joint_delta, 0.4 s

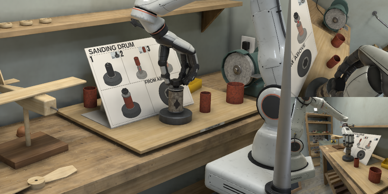R joints -10 11 103 -65 101 89, 538 -46 177, -2 1 -100, -21 -98 -1, 32, tips 23 40 176, 30 93 177, 5 95 177, -18 91 172, -39 94 155. Torso joints 517. Base. Camera -655 1157 660, 71 -63 -31, -66 -75 0

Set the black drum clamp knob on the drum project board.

R522326696566108277485t500523494i499489497m501492498r500500500l500500500 B500500500
